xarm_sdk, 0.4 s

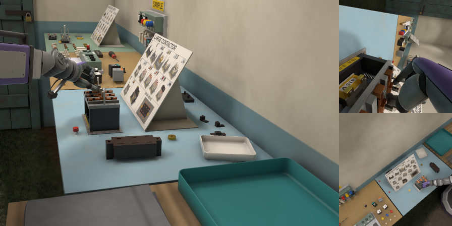R 245 668 115, 75 41 -53, -47 88 1, 6, tips 15 29 122, 15 66 123, 6 35 84, -8 30 73, -18 31 66. Base. Camera 565 -552 479, -5 94 -34, 100 8 5
arm.set_servo_cartesian([244.8, 668.4, 114.5, 179.0, 58.3, -152.5])
arm.set_gripper_position(59)
arm.move_thumb(15.4, 29.4, 122.1)
arm.move_index(15.1, 66.5, 122.8)
arm.move_middle(6.2, 35.3, 83.9)
arm.move_ring(-8.0, 30.3, 73.4)
arm.move_little(-17.6, 30.8, 65.6)
base.move(0.0, 0.0, 0.0)

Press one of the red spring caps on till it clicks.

arm.set_servo_cartesian([243.9, 668.8, 122.6, 179.0, 58.3, -152.5])
arm.set_gripper_position(65)
arm.move_thumb(15.2, 30.0, 121.9)
arm.move_index(15.4, 66.8, 122.7)
arm.move_middle(6.2, 36.3, 86.9)
arm.move_ring(-9.0, 31.6, 77.4)
arm.move_little(-17.8, 31.6, 69.9)
base.move(-0.2, -0.1, 0.0)
